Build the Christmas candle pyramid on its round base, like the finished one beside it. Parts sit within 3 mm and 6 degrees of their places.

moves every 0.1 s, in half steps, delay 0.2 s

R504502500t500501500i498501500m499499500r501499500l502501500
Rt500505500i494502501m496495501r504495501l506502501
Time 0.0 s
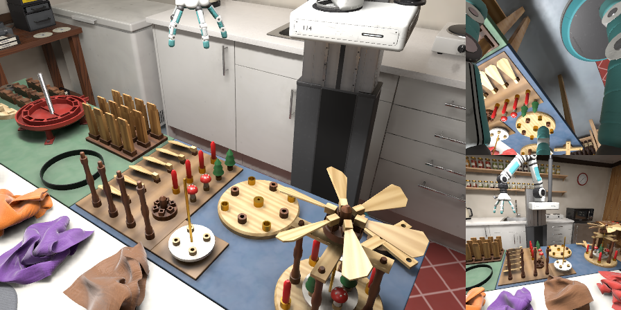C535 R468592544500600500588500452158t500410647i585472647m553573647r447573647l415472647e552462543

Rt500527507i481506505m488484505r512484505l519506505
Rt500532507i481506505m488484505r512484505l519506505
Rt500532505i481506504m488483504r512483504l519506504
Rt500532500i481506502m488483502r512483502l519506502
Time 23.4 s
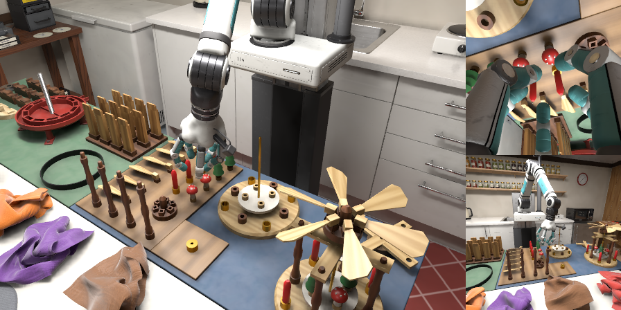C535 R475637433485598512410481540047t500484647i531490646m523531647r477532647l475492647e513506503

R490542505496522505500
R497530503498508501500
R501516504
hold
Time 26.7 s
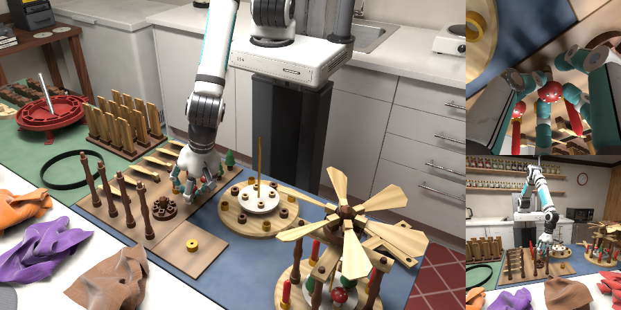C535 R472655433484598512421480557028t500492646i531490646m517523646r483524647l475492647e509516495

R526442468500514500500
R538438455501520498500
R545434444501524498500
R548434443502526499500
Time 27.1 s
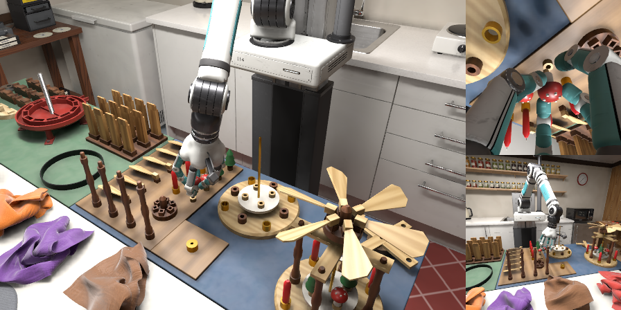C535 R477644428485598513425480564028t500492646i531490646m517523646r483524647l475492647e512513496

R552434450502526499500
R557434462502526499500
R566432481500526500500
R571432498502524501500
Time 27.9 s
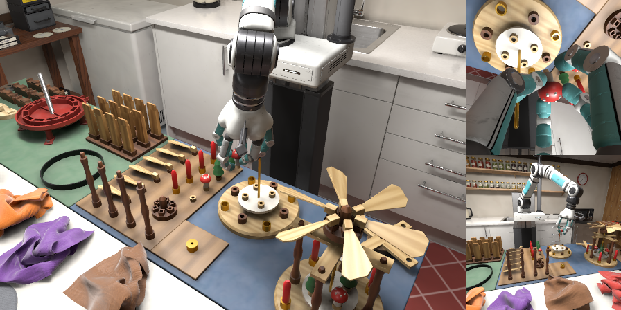C535 R505614415493598521456478587028t500492646i531490646m517523646r483524647l475492647e524508499

R536528506502512499500
R517570505
R503594505
R498600506
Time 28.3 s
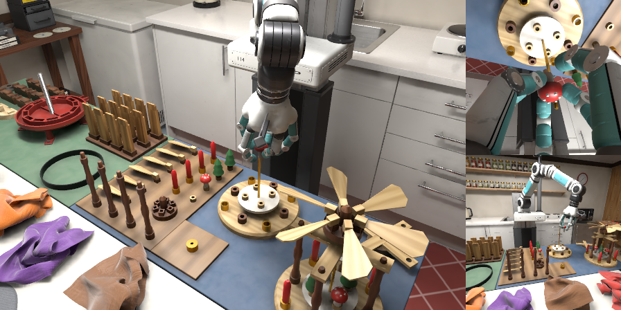C535 R514616416495597523465477591028t500492646i531490646m517523646r483524647l475492647e527508499

R500596506
R501584504
R501560504
R499536504
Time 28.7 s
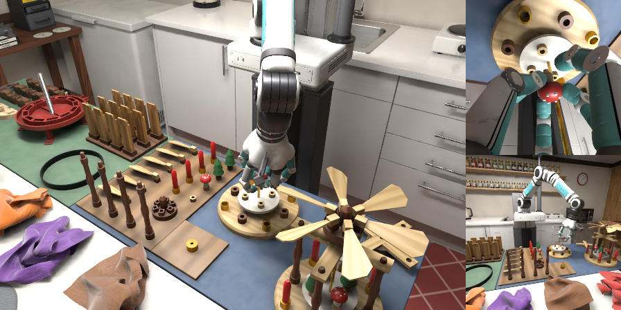C535 R514639416495597523465477591028t500492646i531490646m517523646r483524647l475492647e526518490

R499514504
R501504504
hold
hold
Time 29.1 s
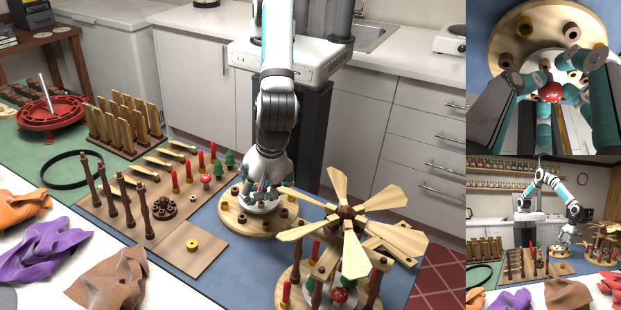C535 R514644416495597523465477591028t500492646i531490646m517523646r483524647l475492647e526520488

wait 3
R499500504502500501500
R501504502504500501500
R501506502506500502500
hold
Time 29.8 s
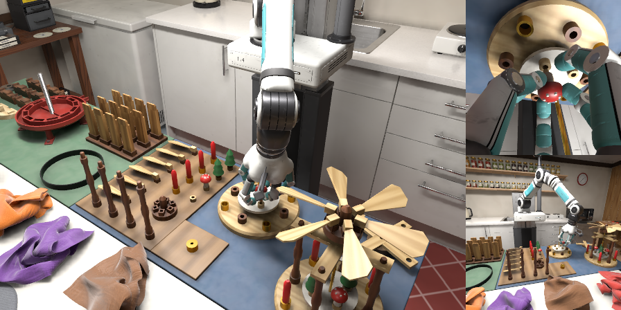C535 R514644416495597524465476590028t500492646i531490646m517523646r483524647l475492647e526521487

R501502504
R501504504
R501506504
R501506504
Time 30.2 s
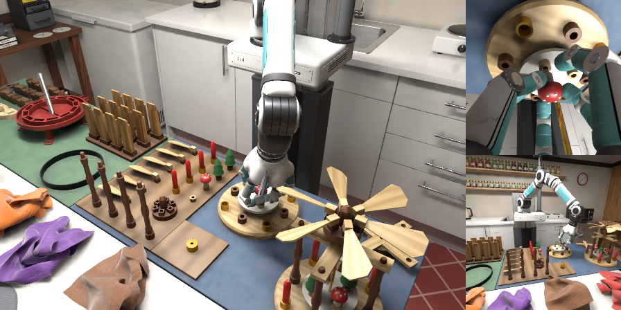C535 R514644416494596526465474590028t500492646i531490646m517523646r483524647l475492647e526522486

R501506504
R499506502
R501508502
R503510505499500502500
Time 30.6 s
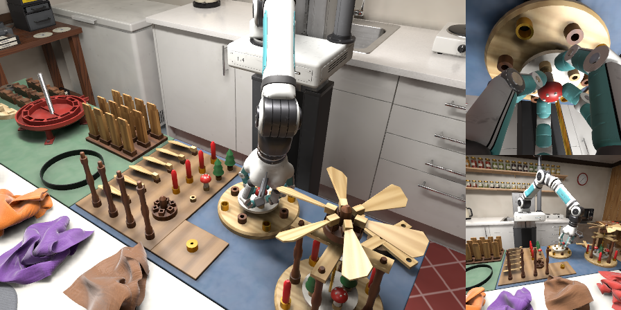C535 R514646416494596526465474590028t500492646i531490646m517523646r483524647l475492647e526523486

R505510505
hold
hold
Rt500498500m501502500r499502500
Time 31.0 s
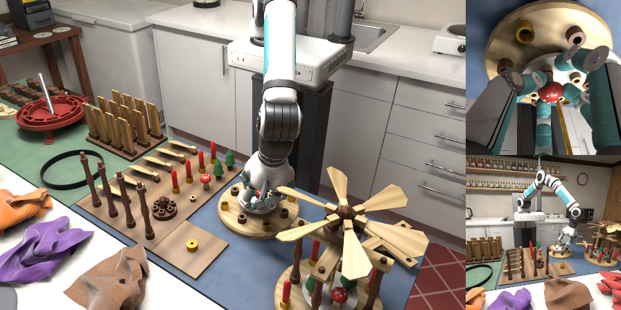C535 R514648416494596526465473590028t500492646i531490646m517523646r483524647l475492647e527524485

Rt500489499m506508499r494508499
Rt500489499m505507498r495507498
Rt500488499m506509499r494508499
Rt500496501m502504501r497504501
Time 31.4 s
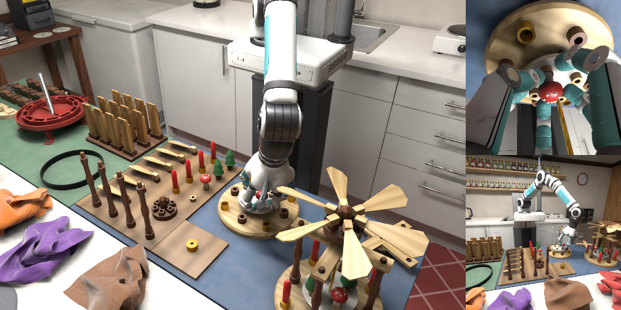C535 R514648416494596526465473590042t500484645i531490646m521528645r480529646l475492647e527524485

Rt500500501m500501501r499501501
Rt500503501m499499501
hold
hold
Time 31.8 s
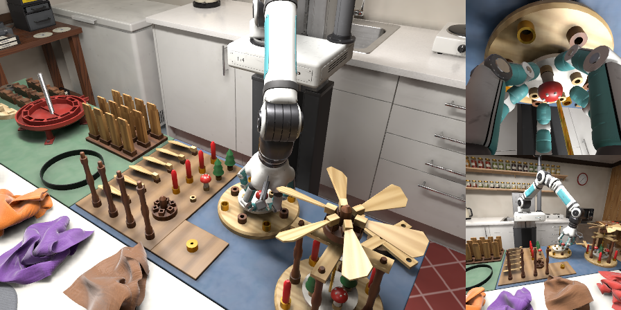C535 R514648416494596526465473590050t500480646i531490646m523532646r477532646l475492647e527524485

hold
R499486504
R499468504
R501440502
R501418502
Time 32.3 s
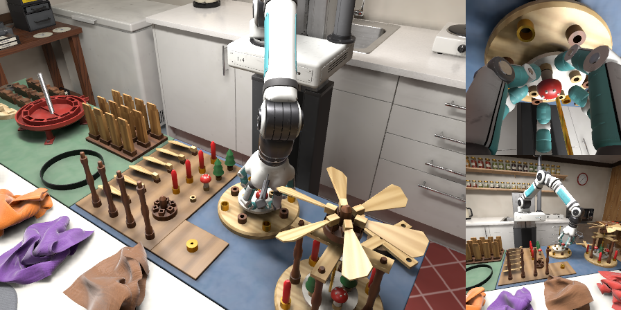C535 R514646416494596526465473590048t500482646i531490646m523531646r477532646l475492647e527523485

R501400504
R501394504
R499392504
R495396509502498501500
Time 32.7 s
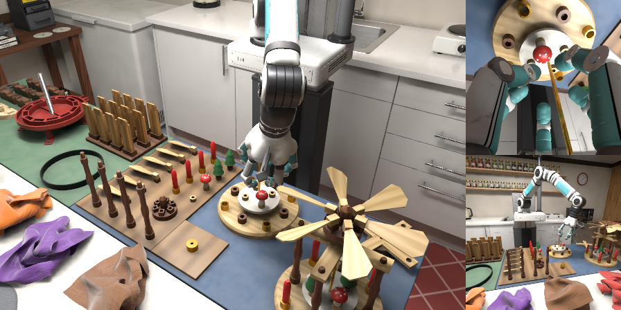C535 R514624416494596526465474590048t500482646i531490646m523531646r477532646l475492647e527513494

R479418523500490500500
R460444538496480499500
R438474555496470499500
R427500566496464499500
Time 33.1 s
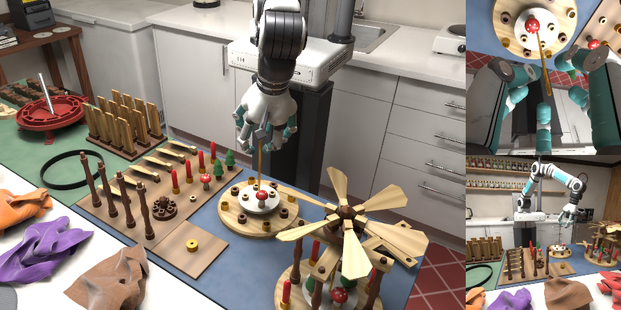C535 R511608418492597525460474588048t500482646i531490646m523531646r477532646l475492647e527506500

R430530563496466499500
R440552556496470499500
R449576548498474499500
R454590543498478501500
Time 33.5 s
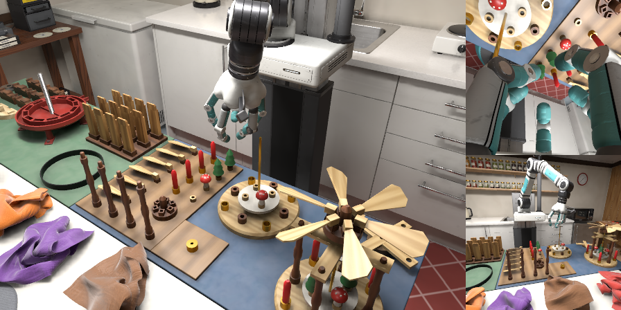C535 R495612432488598518438478575048t500482646i531490646m523531646r477532646l475492647e523498512

R457596540498480501500
R459594540498480501500
R462590537498480501500
R468582532498482501500
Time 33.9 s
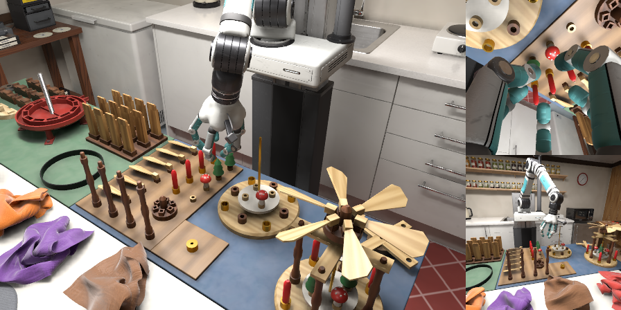C535 R485632440485598515426479564048t500482646i531490646m523531646r477532646l475492647e518501509

R481560524498488501500
R490538514
R496516505
hold
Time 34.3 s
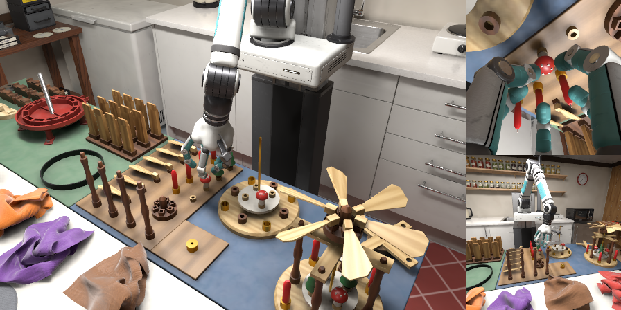C535 R480645444483598512421479557048t500482646i531490646m523531646r477532646l475492647e514505504

hold
R501514502
R503530503
R501540502
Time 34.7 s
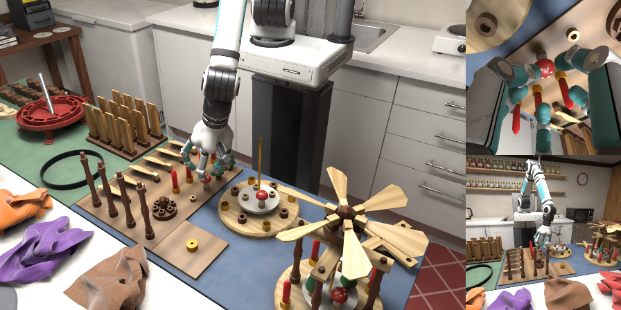C535 R480647444483598512421479558048t500482646i531490646m523531646r477532646l475492647e514506503

R501540502
R501530504
R501518504
hold
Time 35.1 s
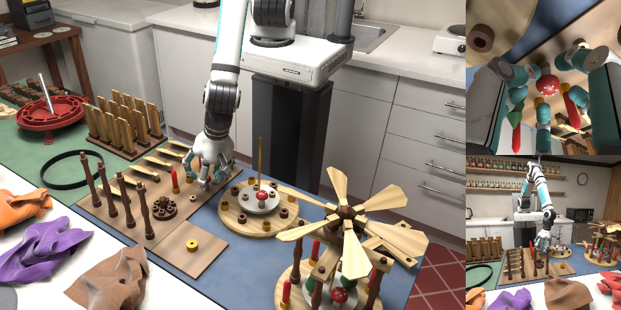C535 R480655444483598513421479558048t500482646i531490646m523531646r477532646l475492647e513510499

hold
hold
Rt500510500m494492500r506491500
hold
Rm495493500r505493500
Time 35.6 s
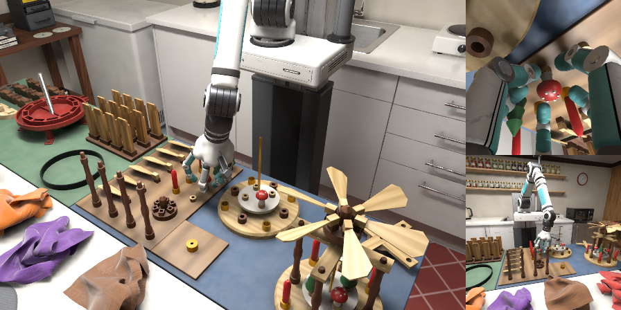C535 R480656444483598512421479558048t500482646i531490646m523531646r477532646l475492647e512511499

hold
hold
Rt500502500m499498500r501498500
Rt500503499m498497500
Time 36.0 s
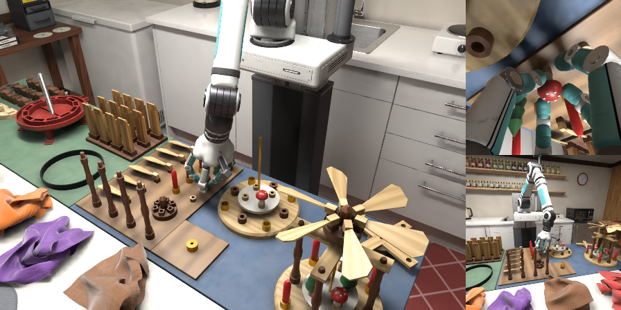C535 R480656444483598512421479558029t500491647i531490646m517524647r483524647l475492647e512511499

Rt500504499m497497500r502497499
Rm497497500r503496499
R499502504t500504498m497497499r504496498
Rt500504497m497497498
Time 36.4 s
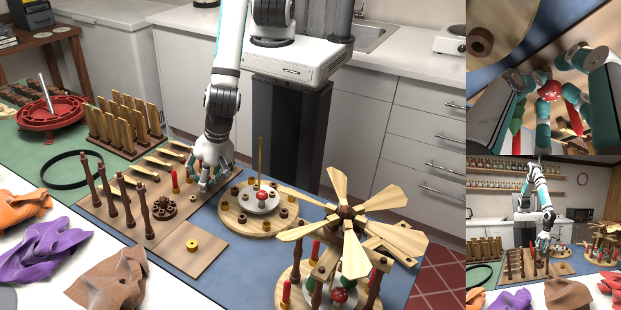C535 R480656444483598512421479558028t500492647i531490646m517523647r483523647l475492647e512511499

hold
R501500504
R501492504
R501482502
